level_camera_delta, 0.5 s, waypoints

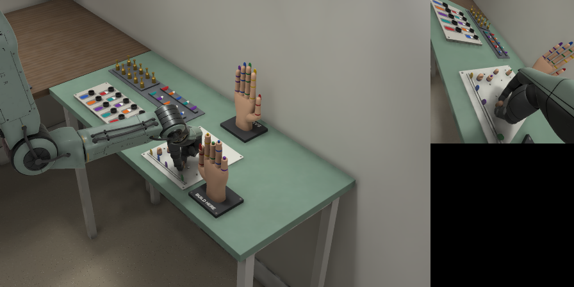R -94 1046 1291, 0 100 0, 31 -1 95, 4, tips 20 39 148, 22 73 150, 8 52 89, -13 48 80. Base. Camera 1066, 0 60 80, 100 0 0

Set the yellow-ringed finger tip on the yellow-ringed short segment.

R500500500500500500496t501509497i501492497m500500496r500500496 B500500500
